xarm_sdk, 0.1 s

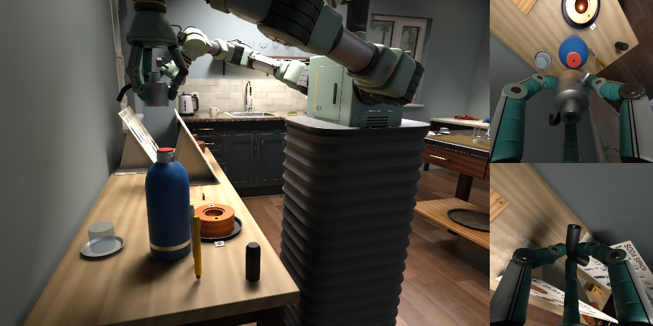R 617 -287 329, 57 -7 -82, 21 -95 23, 15, tips 0 -15 145, 14 8 146, -13 7 145. L 607 203 368, 0 -1 -100, -98 20 0, 43, tips 0 30 146, 25 -15 146, -25 -15 146. Base. Camera 587 851 391, -24 -93 -26, -97 25 1
right.set_servo_cartesian([616.6, -287.1, 329.3, 164.6, -31.8, 20.4])
right.set_gripper_position(88)
right.move_thumb(0.0, -14.9, 145.1)
right.move_index(14.2, 8.4, 146.0)
right.move_middle(-12.8, 7.1, 145.5)
left.set_servo_cartesian([606.7, 202.8, 368.3, -179.9, -0.8, -101.8])
left.set_gripper_position(256)
left.move_thumb(0.0, 29.6, 145.8)
left.move_index(25.2, -15.3, 146.0)
left.move_middle(-24.6, -15.3, 146.0)
base.move(0.0, 0.0, 0.0)

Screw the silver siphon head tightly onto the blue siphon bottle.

right.set_servo_cartesian([618.0, -289.7, 327.8, 164.8, -31.7, 20.3])
right.set_gripper_position(1)
right.move_thumb(1.0, -4.1, 139.3)
right.move_index(-5.8, -2.6, 133.9)
right.move_middle(4.1, 1.8, 136.5)
left.set_servo_cartesian([608.0, 200.0, 368.2, -180.0, -0.7, -101.8])
left.set_gripper_position(167)
left.move_thumb(1.0, 6.6, 135.8)
left.move_index(-6.7, 1.8, 127.0)
left.move_middle(6.4, 1.9, 128.0)
base.move(0.1, -0.1, 0.0)
